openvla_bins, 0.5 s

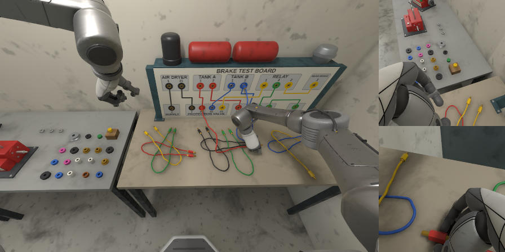R 392 112 843, 51 30 81, 16 89 -42, 11, tips 17 31 122, 19 69 123, 7 47 80, -11 44 71. L -206 -101 503, 35 24 91, 92 -27 -28, 10, tips 17 -32 123, 18 -70 124, 7 -47 80, -11 -43 71. Base. Head -1 47. Camera 702, 0 -68 -73

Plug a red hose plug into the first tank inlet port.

128 128 129 128 128 128 9 129 133 128 129 122 128 128 128 128 128 128 128 128 128 128 128 128 128 26 128 128 128 128 128 128 128 128 128 128 128 128 128 128 128 128 128
